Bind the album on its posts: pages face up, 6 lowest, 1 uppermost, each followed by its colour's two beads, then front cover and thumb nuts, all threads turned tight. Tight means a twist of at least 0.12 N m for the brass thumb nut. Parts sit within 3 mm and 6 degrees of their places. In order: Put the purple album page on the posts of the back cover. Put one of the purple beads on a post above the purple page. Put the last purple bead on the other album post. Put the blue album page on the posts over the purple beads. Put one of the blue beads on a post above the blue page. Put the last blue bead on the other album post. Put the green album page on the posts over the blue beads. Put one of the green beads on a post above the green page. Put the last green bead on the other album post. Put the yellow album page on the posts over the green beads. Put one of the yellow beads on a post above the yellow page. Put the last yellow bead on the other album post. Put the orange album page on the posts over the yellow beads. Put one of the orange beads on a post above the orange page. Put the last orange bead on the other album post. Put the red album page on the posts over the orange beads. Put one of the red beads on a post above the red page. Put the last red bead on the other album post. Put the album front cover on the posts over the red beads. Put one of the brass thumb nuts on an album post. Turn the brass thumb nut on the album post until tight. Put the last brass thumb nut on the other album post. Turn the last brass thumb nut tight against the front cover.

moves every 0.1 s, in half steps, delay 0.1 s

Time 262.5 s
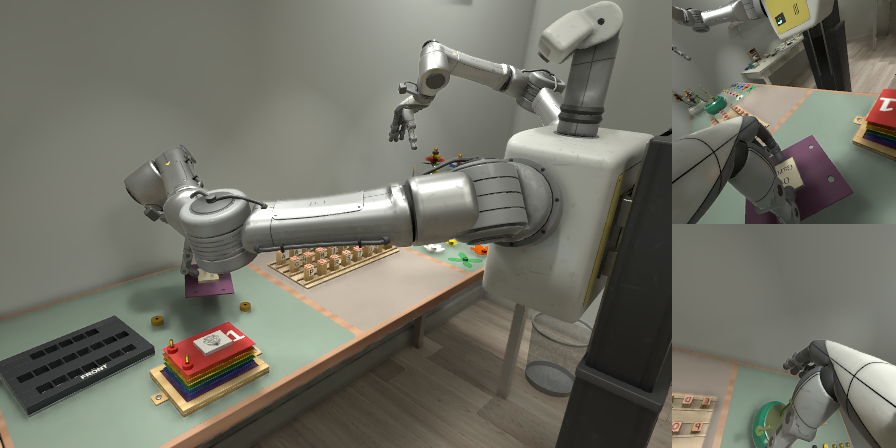C522 R556561586500600500468500595104t509490633i525612635m507613635r489613631e650521579 L440618470503599488404499470023t515478622i517426624m507452568r488454561e465563404

L524482435497536499500e494460466
L524482435499538498500e496452465
L524482435499538498500e499452463
L525482436499536498500e501458462
L523482437499536498500e502462464
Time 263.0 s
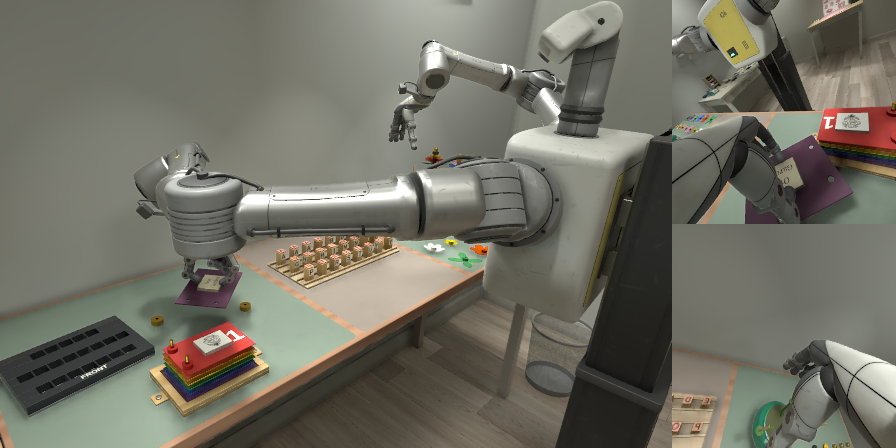C522 R556561586500600500468500595104t509490633i525612635m507613635r489613631e650521579 L445614455499599487400499502023t515478622i517426624m507452568r488454561e464551391

L522482436499536498500e504460467
L522482436499536498500e507454465
L527484435499536498500e508470463
L525484436499538498500e511480459
L524488435499538498500e512478461
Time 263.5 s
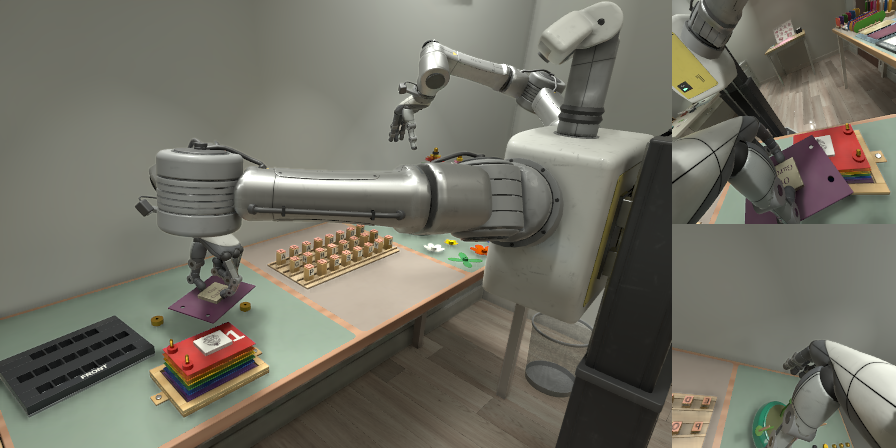C522 R556561586500600500468500595104t509490633i525612635m507613635r489613631e650521579 L452609436494599488408499539023t515478622i517426624m507452568r488454561e466540379

L524492435497536499500e514470461
L520500444500532500500e513480467
L517514458500528500500e509494476
L511520472499520498500
L506518490499514498500
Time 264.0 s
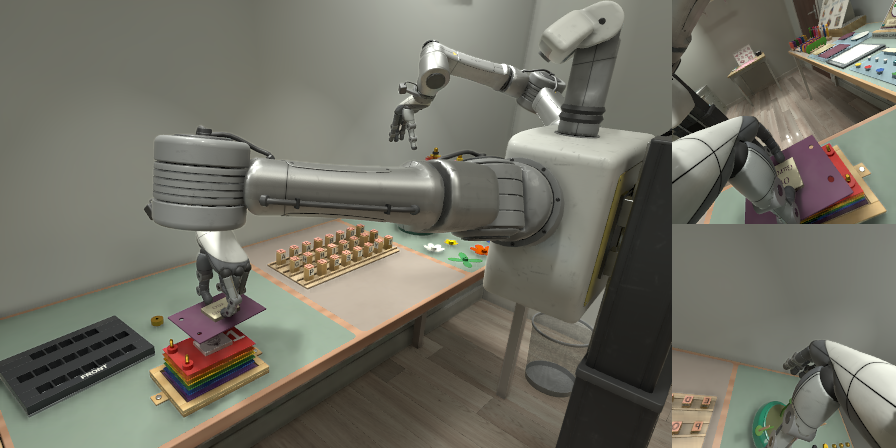C522 R556561586500600500468500595104t509490633i525612635m507613635r489613631e650521579 L457609420491599491425499567023t515478622i517426624m507452568r488454561e470534367

L502512499500508500500
L503506501
L502502499
L502500499
hold
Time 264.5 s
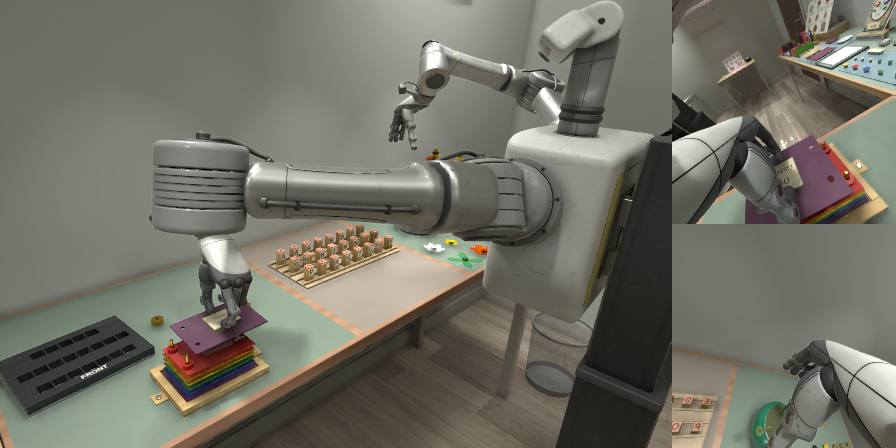C522 R556561586500600500468500595104t509490633i525612635m507613635r489613631e650521579 L457613419491599491430500572023t515478622i517426624m507452568r488454561e470535367

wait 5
L503498501
hold
Lt503488498m500499499r500500499
hold
hold
L495502491498500501500
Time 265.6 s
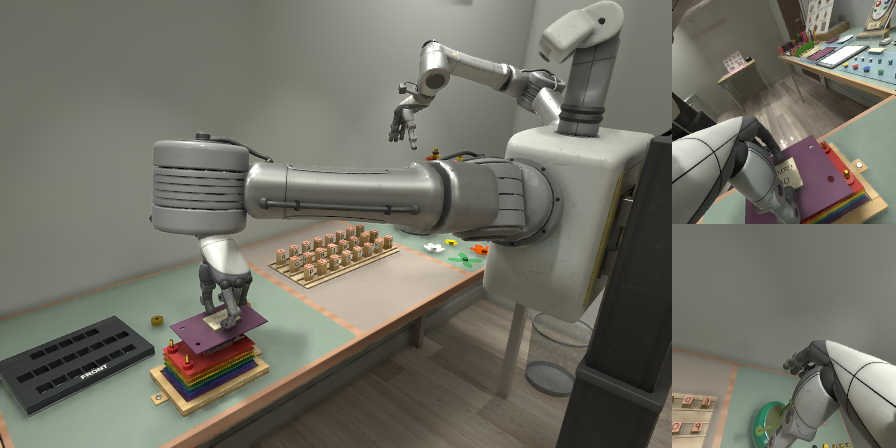C522 R556561586500600500468500595104t509490633i525612635m507613635r489613631e650521579 L457613420491599491430500571024t515478623i517426624m507451568r489454560e470535367

L489504486496498500500
L486502485
L486502485497498502500
L493502488t504488497
L498502492t504488497
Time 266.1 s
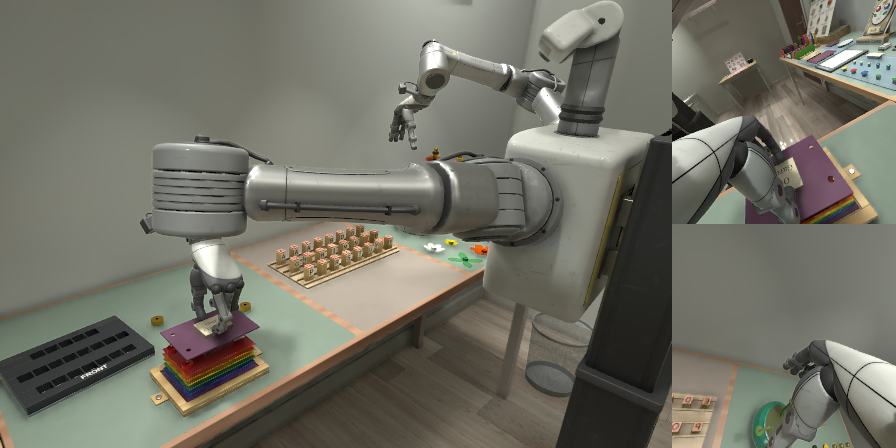C522 R556561586500600500468500595104t509490633i525612635m507613635r489613631e650521579 L454614416490599488429502570024t515478623i517426624m507451567r489454560e470536367

Lt504488497
Lt504488498
Lt504488498
Lt504488498
L502498499t504488497
Lt504488497
Lt504488497
L502498499500498500500t504488498
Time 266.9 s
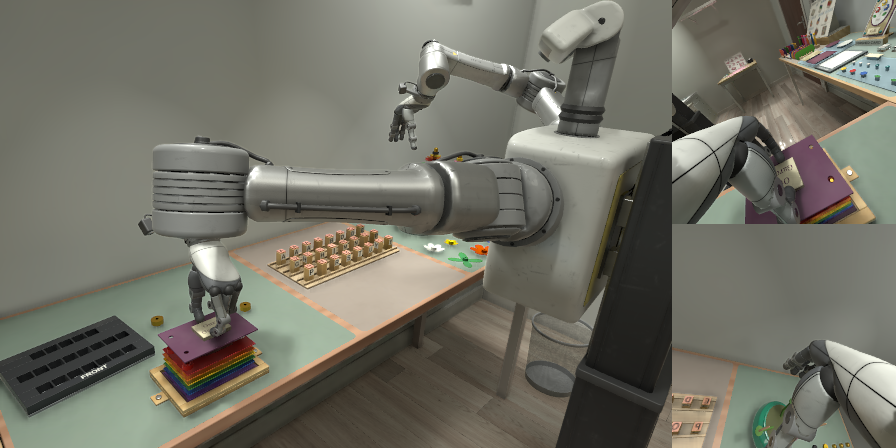C522 R556561586500600500468500595104t509490633i525612635m507613635r489613631e650521579 L453614415490599488429501570024t515478623i517426624m507451567r489454560e470536366

L501500502t504488498
Lt504488498
L502500499t504488497
L503502498t504488497
L502502499t504488497
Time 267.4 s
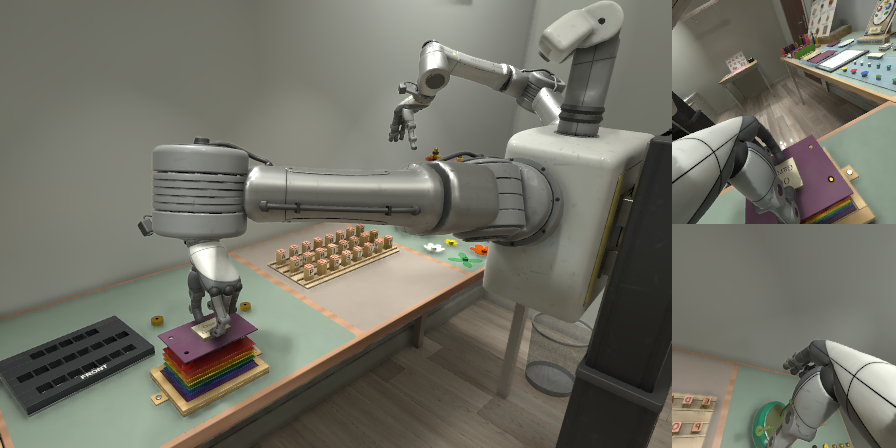C522 R556561586500600500468500595104t509490633i525612635m507613635r489613631e650521579 L453615416490599488428502570024t515478623i517426624m507451567r489454560e470536367

L502504499t504488497
L502504499t504488498
Lt504488498
Lt504488498
Lt505488497
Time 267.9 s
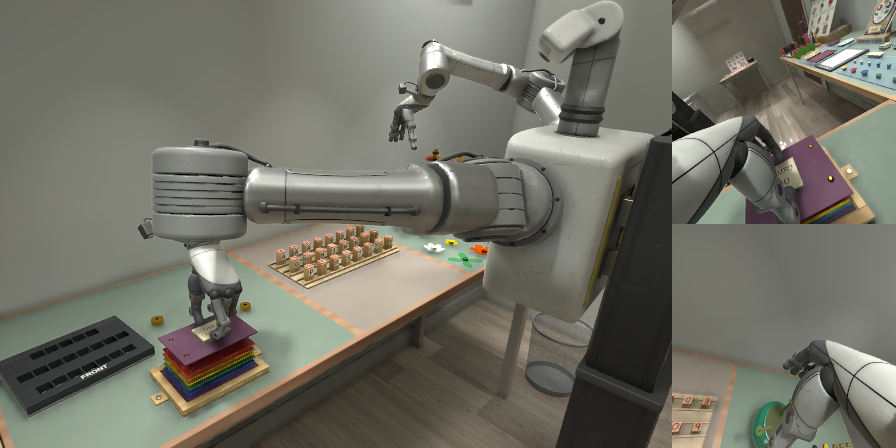C522 R556561586500600500468500595104t509490633i525612635m507613635r489613631e650521579 L453616416490599488428502570024t515478623i517427624m507451567r489454560e470537367

Lt505488497
L502500499t505488497
L502504499t505488497
L502508499t505488497
L503510501t505488498
L503510501t505488498
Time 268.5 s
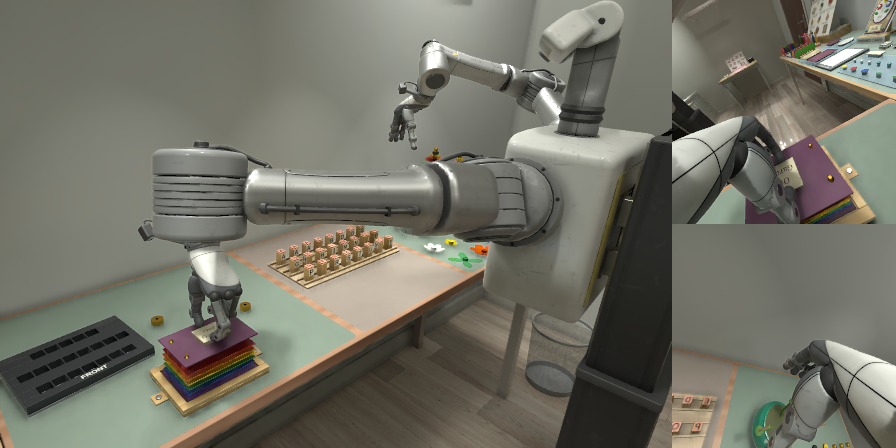C522 R556561586500600500468500595104t509490633i525612635m507613635r489613631e650521579 L453617416490599488428502570024t515478623i517426624m507451567r489454560e470538367

L502506499t505488498
L502502499t505488497
Lt505488497
Lt505488497
Lt505488498
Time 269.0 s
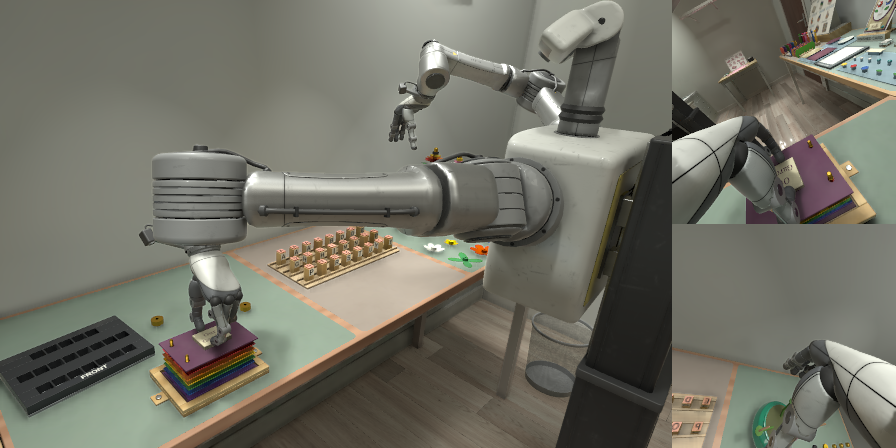C522 R556561586500600500468500595104t509490633i525612635m507613635r489613631e650521579 L453619416490599488428501570024t515478623i517426624m507451567r489454560e469539367

Lt505488498
Lt504491498i501509496
L502500499t501497499i500503499
Lt500501500i500499500
hold
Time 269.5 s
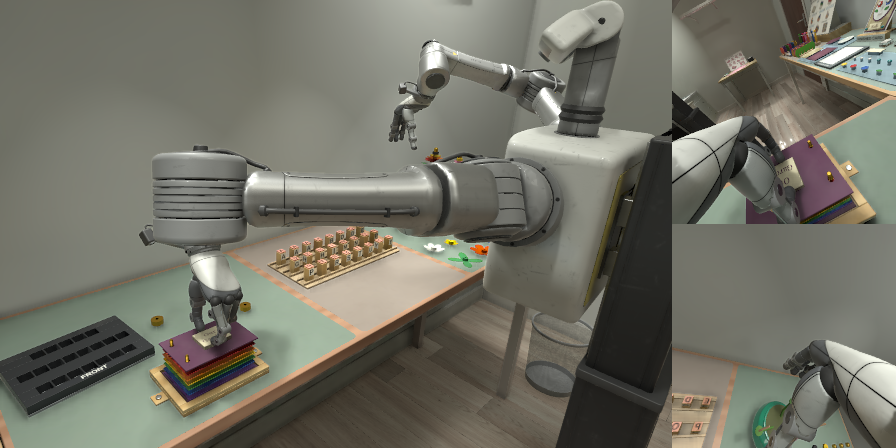C522 R556561586500600500468500595104t509490633i525612635m507613635r489613631e650521579 L453619416490599488428501570024t515478623i517426624m507451567r489454560e469539367

Lt500502500i500499500
Li500498500
Lt499504500i499496500
L503488498t499504502i499493500m500501504r500501503
L503474498t499502501m500501506r501502506
L502466499t500499499m500500506r501503507
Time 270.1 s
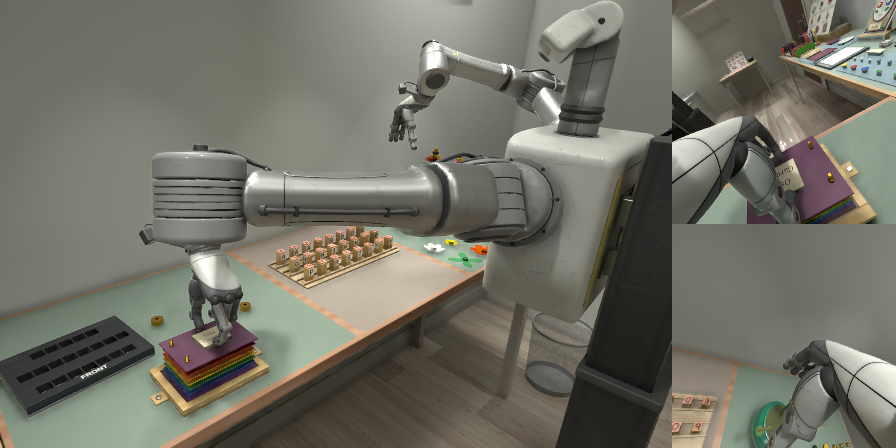C522 R556561586500600500468500595104t509490633i525612635m507613635r489613631e650521579 L453618416490599488428502570031t514483624i517420624m507452570r489454562e469538367

L502466499t501497498i500499499m500500506r500502507
L502474499m500501506
L500482500m500501505r500500503
L500488500m500501503
hold
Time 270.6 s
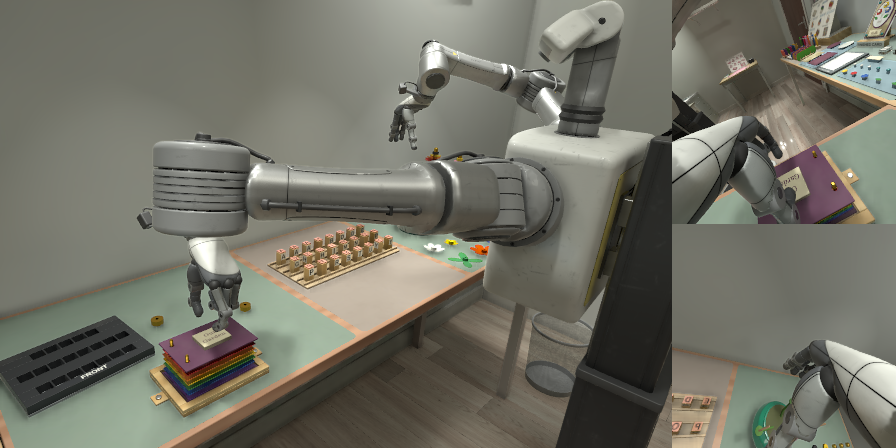C522 R556561586500600500468500595104t509490633i525612635m507613635r489613631e650521579 L453611416490599488428501570029t515480622i516418623m507453579r489457570e470535366

Lm500500501
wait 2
Lt500501501i500499502m500500501
Lt499505506i501492508m500499512
Lt496515512i503481512m499490534
Lt495524510i506475509m499460549
Lt496522505i507483504m500444541
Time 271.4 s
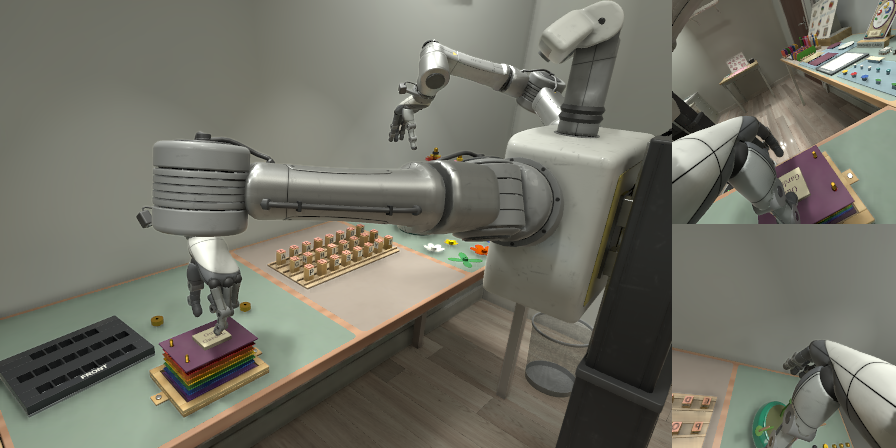C522 R556561586500600500468500595104t509490633i525612635m507613635r489613631e650521579 L453611416490599488428501570040t513486629i517408632m506452595r489457571e470535366

Li506491500m501453519r500500501
Lt499506499i504496499m501472503
Lm501486499
hold
L503498505501496502500t501496500i500503500m500507500
